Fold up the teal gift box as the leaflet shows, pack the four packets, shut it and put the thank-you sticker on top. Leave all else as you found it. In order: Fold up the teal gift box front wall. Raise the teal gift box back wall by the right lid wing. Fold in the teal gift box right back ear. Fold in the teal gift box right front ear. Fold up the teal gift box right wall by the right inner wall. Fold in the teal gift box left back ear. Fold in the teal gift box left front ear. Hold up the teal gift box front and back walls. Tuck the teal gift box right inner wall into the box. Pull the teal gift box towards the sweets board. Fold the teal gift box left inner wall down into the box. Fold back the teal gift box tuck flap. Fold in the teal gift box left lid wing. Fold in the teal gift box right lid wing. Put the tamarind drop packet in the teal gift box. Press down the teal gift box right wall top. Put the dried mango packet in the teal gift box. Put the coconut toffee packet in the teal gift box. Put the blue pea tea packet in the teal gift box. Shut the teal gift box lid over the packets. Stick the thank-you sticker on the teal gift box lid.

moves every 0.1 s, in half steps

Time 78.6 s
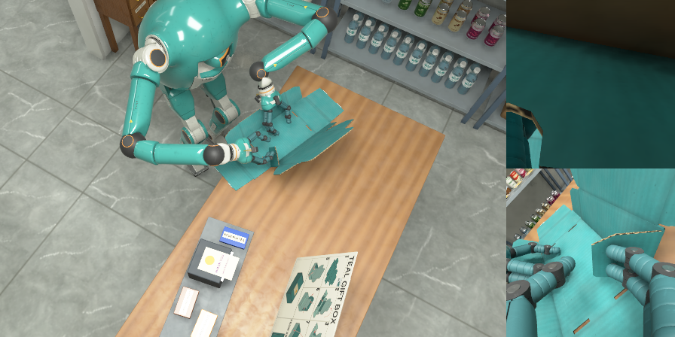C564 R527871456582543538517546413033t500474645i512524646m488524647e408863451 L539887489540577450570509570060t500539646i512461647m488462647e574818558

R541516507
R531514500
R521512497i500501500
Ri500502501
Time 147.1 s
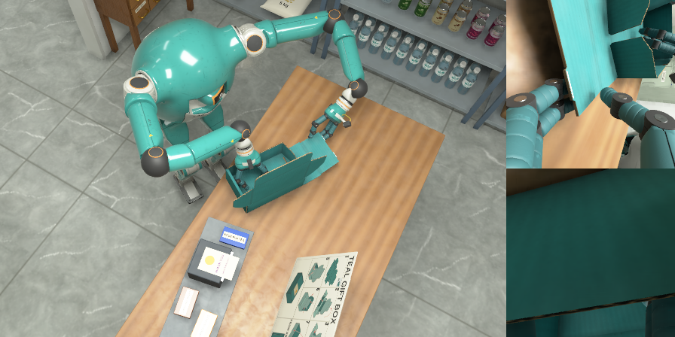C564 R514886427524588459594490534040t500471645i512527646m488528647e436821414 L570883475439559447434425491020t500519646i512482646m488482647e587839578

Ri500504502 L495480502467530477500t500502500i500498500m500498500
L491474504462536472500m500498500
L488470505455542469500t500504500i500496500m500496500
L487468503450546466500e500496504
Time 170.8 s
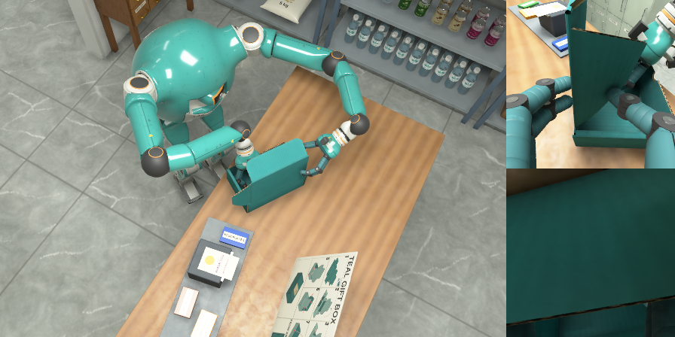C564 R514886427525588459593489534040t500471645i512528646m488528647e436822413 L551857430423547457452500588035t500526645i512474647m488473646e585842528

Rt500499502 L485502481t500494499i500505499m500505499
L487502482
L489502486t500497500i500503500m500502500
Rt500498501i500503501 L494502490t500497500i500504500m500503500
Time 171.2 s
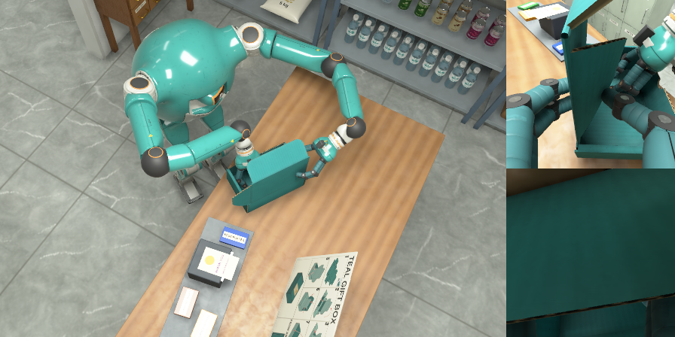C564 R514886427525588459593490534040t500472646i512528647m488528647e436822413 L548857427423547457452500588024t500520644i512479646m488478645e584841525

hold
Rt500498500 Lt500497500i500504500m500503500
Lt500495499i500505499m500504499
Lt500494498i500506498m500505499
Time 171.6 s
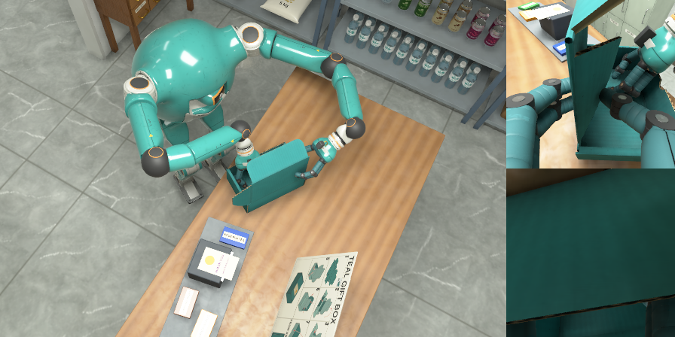C564 R514886427525588459593490534040t500471646i512528647m488528647e436822413 L548857427423547457452500587020t500517644i512481646m488480645e584841525

Ri500503501 Lt500494498i500507498m500506499
L498502495i500506499
Rt500498501 L496502491
L496500491t500495499m500504499
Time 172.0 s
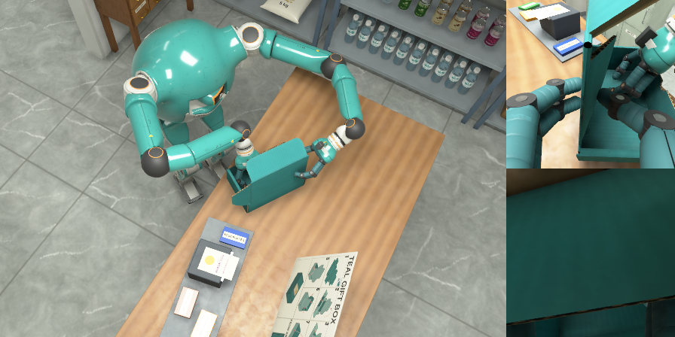C564 R514886427525588459593490534040t500471645i512528646m488528647e436822413 L547857426423547457452501587013t500515643i512485645m488484645e584841524

L496502489t500494499i500504499m500504499
L496502489t500494498i500505498m500505498
L497502492i500505498
L497502492t500495499i500506499m500506499
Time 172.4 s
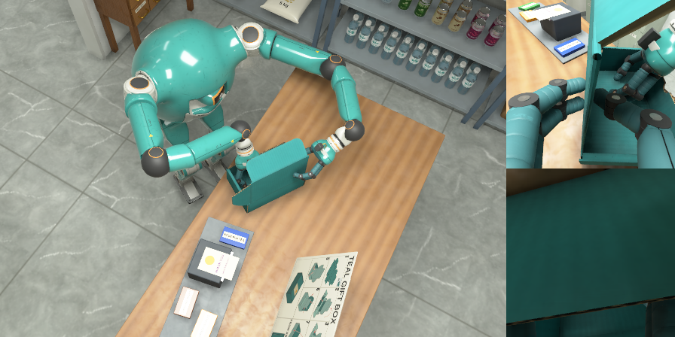C564 R514886427524588459594490534040t500471645i512528646m488528647e436822413 L547857425423547457452501587006t500510642i512488644m488487644e583841523

L497500492
Rt500497500
Lt500494498i500506499m500506499
hold
Rt500498501 Lt500493498i500507498m500506498
L496502496
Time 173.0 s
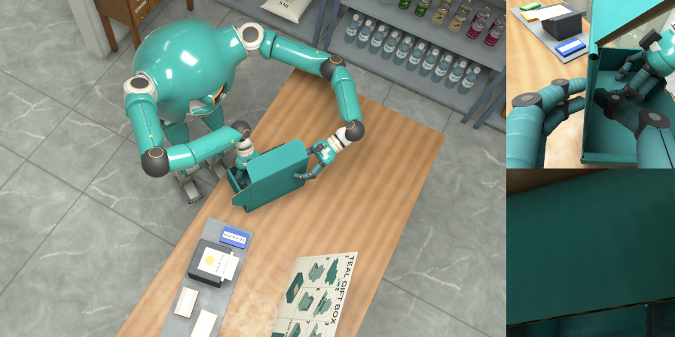C564 R514886426525588459594490534040t500471645i512528646m488528647e436822413 L547857424423547457451501587004t500510644i512489645m488488645e583841523

Lt500494498i500506498
Ri500504502 L498502499t500497499i500502499m500502499
L499502502t500500499i500499500m500500501
L502502505t500502500i500499500m500499500
L505502507t500500499i500501500m500501500
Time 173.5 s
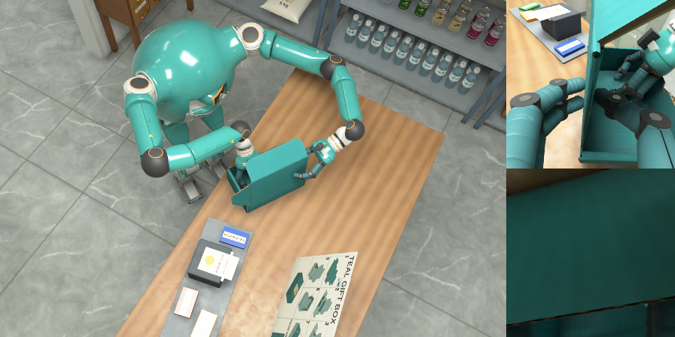C564 R514886426525588459594489534040t500471645i512528646m488528647e436822413 L547857425423547457452501588009t500512644i512487646m488486646e583841523

Rt500498502 L509502509t500501500i500500499m500500499
L513502511t500501499i500499499m500499499
L520502514t500513501i500488500m500489500
L522502518t500508501i500494500m500495500
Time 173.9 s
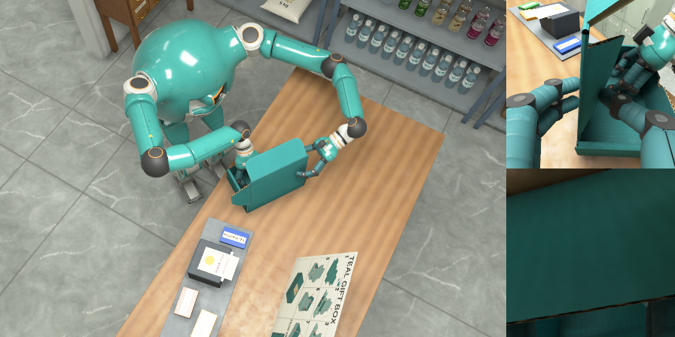C564 R514886426525588459594490534039t500472646i512529647m488528647e436822413 L549857428423547457452501588019t500517644i512482646m488481646e584842526

Rt500497501 L527502518t500515501i500487500m500487500
L528502516t500511501i500496500m500495500
L529502514t500515500i500491500m500490500
L531502513t500504500i500496500m500497500e504494511
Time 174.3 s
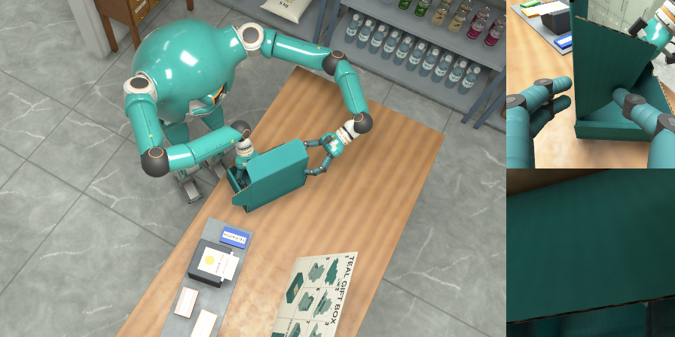C564 R514886426524588459594490534040t500472646i512528647m488528647e436822414 L555857432423547457451500587044t500533645i512472646m488471646e586842529

L534502513e503494513
Rt500497500 L538500514498498499500t500497500e505496516
L545494527498496499500e509502527
L555484543e510504534
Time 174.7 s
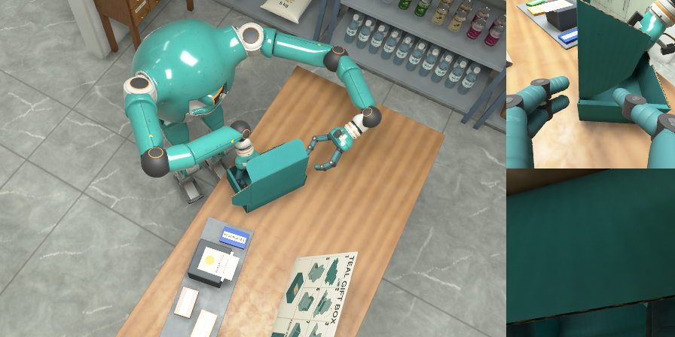C564 R514886426525588459594489534040t500471645i512528647m488528647e436822413 L564855438424547455450502587047t500533645i512469646m488469646e587841533

Ri500503502 L541488534
L516496513
hold
hold
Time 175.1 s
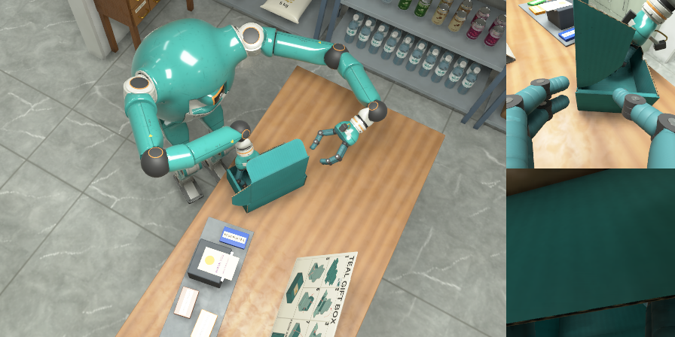C564 R514886426525588459593489534040t500471645i512528647m488528647e436822413 L568854441424547455450502587047t500533645i512469646m488469646e588841536

R492478507t500498501 L485504526488508474500t500498500i500502500m500502500
R487436516503502504500 L466504555476516450500i500501500m500501500
R488404523501504503500t500500501i500500499e490440515 L451498567474520440500t500493499i500505500m500505500
R482402527503502504500t500504500i500496499m500498500 L440496566477522439500t500498500i500501500m500501500
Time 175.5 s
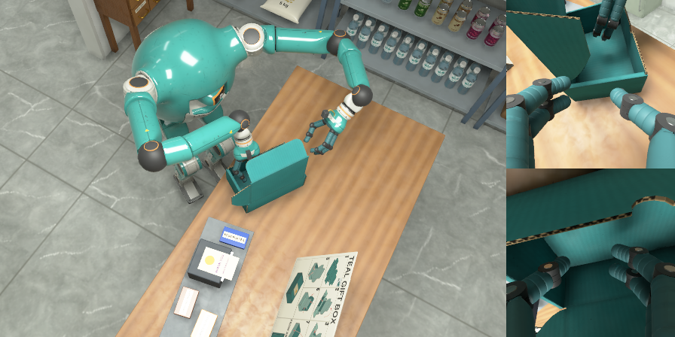C564 R512875430523589460594490533043t500469646i512530648m488528647e435815415 L561855450436562455463526589042t500530645i512471646m488471646e589837549

R476408517508500506500t500505499i500493498m500497500 L427492555480526438500t500494499i500505499m500505499
R465422503516498513500t500502499i500498499m500499500 L419494542481530439500t500502500i500499500m500499500
R450454479526490520500t500501499i500499499 L415496522484532438500t500502501
R439486461535482524500 L419498504488530440500t500503501m500498501e492468453
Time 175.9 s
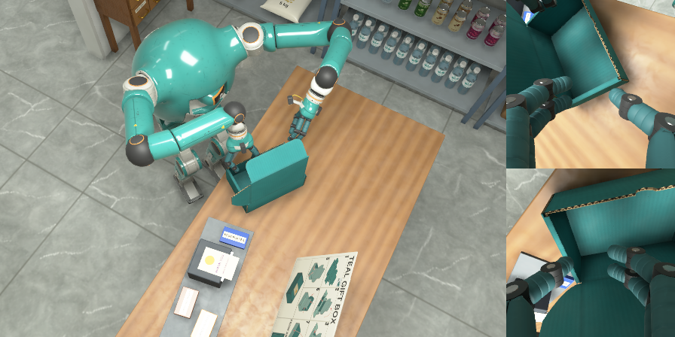C564 R504858431517594471593494535037t500473645i512526646m488526647e427808416 L545854459461580455500549587040t500529645i512473646m488472646e589829554

R434504449540480527500 L422504486492532440500
R440508450538482526500 L428508473494534441500
R461520458527486518500 L437514464498536441500
R484526470513492509500 L445518457500536442500
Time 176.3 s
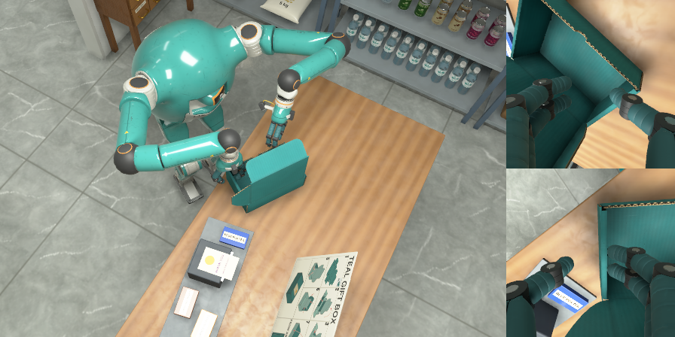C564 R492861420502600499588499547036t500473645i512526646m488526647e418814412 L529856453493591458548540578042t500530646i512472646m488471647e585823533

R496520482504496504500 L450522453503536441500
R499508493501500503500 L457526452506534443500
R500502500 L471544452507528454500e447490418
L486562457505520469500e463508444
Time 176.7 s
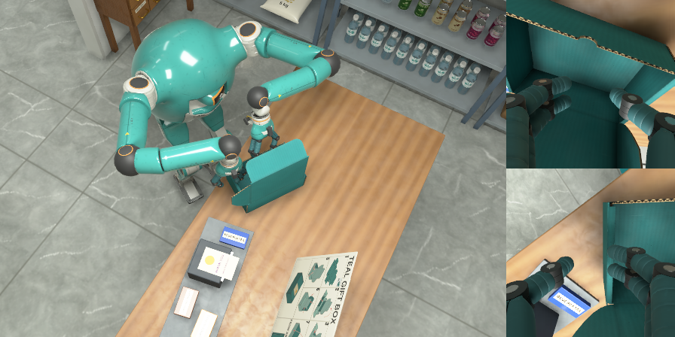C564 R491863419500600500588500548036t500473645i512526646m488526647e418816412 L522864442518591462575513565042t500530646i512472646m488471647e573819510

L500574464502510483500
L509580473
L513578478
L512570481
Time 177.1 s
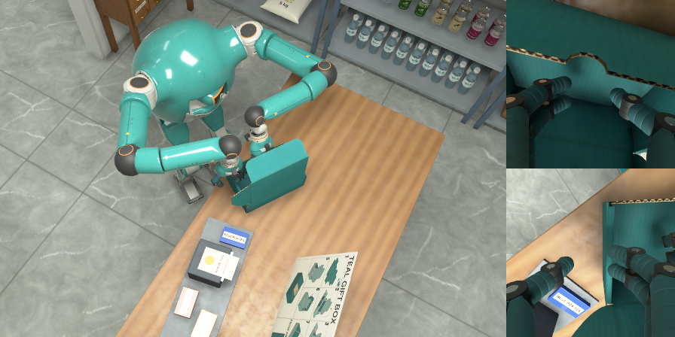C564 R492863419500600500588500548036t500473645i512526646m488526647e418815412 L524881436521590462577508563042t500530646i512472646m488471647e571827505

L506552487496500500500
L504538493
L502530496496500498500
L502526496496500498500
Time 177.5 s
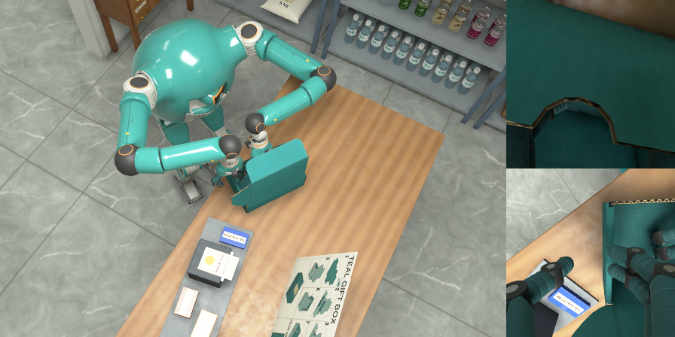C564 R492862419500600500588500548036t500473645i512526646m488526647e418815412 L525887435523588459578509562041t500530645i512472646m488471647e571833504

L501522498498500499500
hold
Lt500501501i500499501
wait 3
R502500496
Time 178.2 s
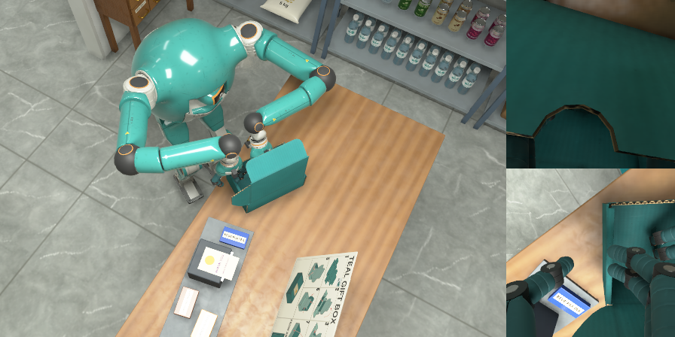C564 R491863419500600500588500548036t500473645i512526646m488526647e418815412 L525887435524588458578509563042t500530645i512472646m488471647e571833504

R504500496
Lt500501502i500498502
R502500496
L501522498
Li500497501
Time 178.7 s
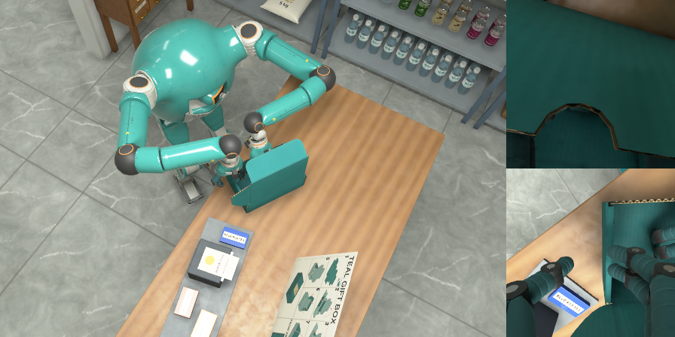C564 R492862419500600500588500548036t500473645i512526646m488526647e418815412 L525887435524588458578509563041t500530646i512472647m488471647e571833504

R501506498
R503512499
R504518500
R503520499 Li500496501
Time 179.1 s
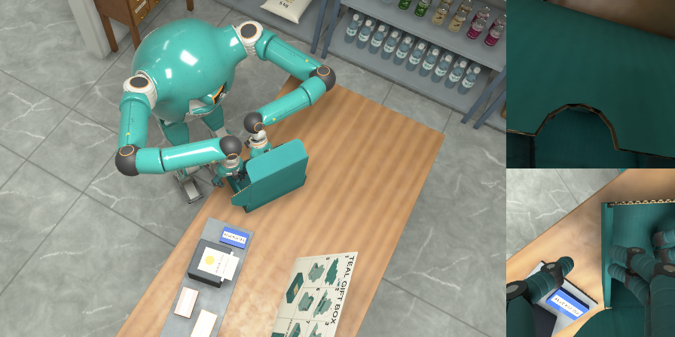C564 R492864419500600500588500548036t500473645i512526646m488526647e418816411 L525887435524588458578509563041t500530646i512472647m488471647e571833504

R501520498
R501518498
R501516498
R502514496 Li500495501
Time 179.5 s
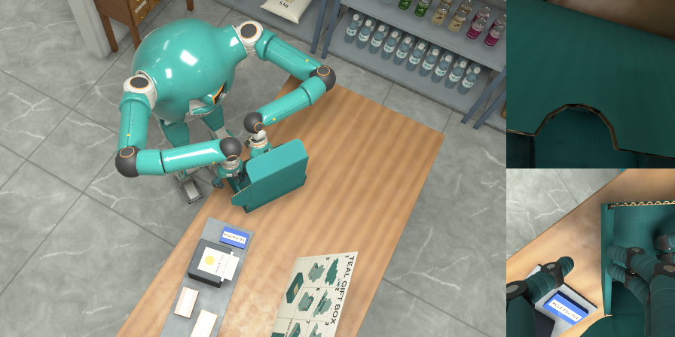C564 R492868419500600500588500548036t500473645i512526646m488526646e418818411 L525887435524588458578509563041t500530646i512472647m488471647e571833504

R500518496
R500520496i500501501m500501501e502498501
R498520495i500502502 Lt500502501e502506501
Rm500502502 Lt500502500
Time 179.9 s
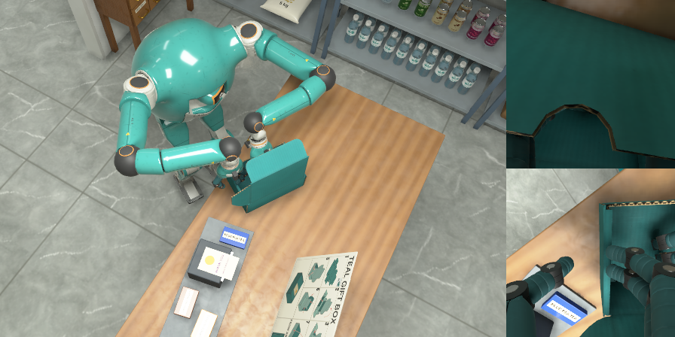C564 R493868420502600500588498548034t500473645i512524645m488524645e418817411 L525887435524588458578509563041t500529646i512471647m488471647e571833504

Rm500503502 Lt500503500
Ri500504502 Li500495501
Ri500504502
Ri500504503m500504502 Lt500502501
Ri500505503 Li500494501
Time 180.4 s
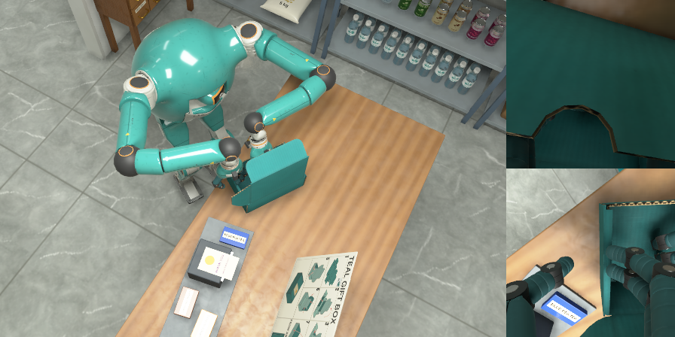C564 R492868419502600500588498548035t500473645i512524645m488525646e417817411 L525887435523588458578509562042t500530645i512472646m488471647e571832504

R491500491499504502500t500497500i500509503m500508502
R481468484502514496500i500509503m500508502 Lt500502502
R471454472505530485500i500507501 Li500494502
R460470464510548471500i500500499m500500499 L501522498t500503502
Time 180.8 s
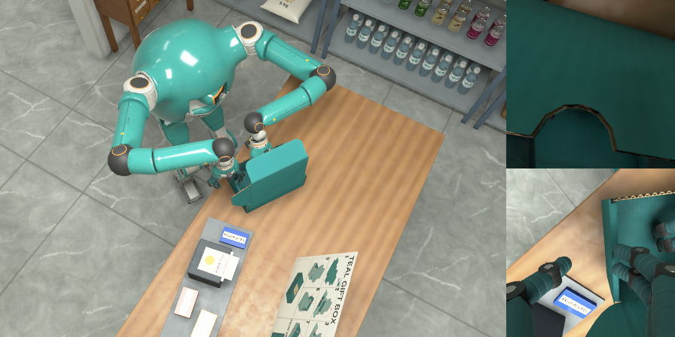C564 R490863417505600501591495541044t500471645i512532648m488532648e411816411 L525887435524588458578509562042t500530645i512471646m488471647e571832504

R454494457515560465500i500497498m500497499
R461502453521562463500i500496499
R471502454524560465500
R479502453529560465500e419508527
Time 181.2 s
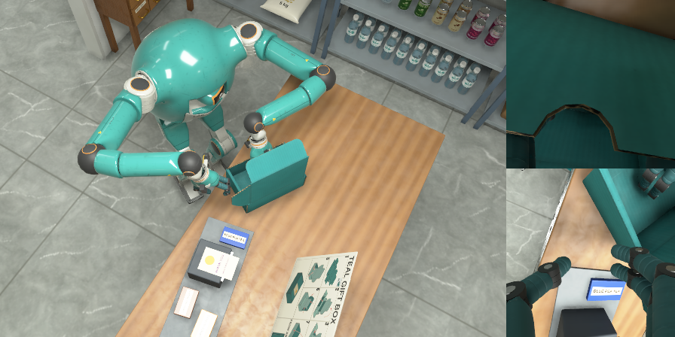C564 R481861407535593507593465491043t500470645i512529647m488530647e388820414 L525887435524588458578509563042t500530645i512471646m488471647e571832504

R487502451535558466500
R495500448539554466500
R503500445541552467500
R510500445546550467500 Lt500504502
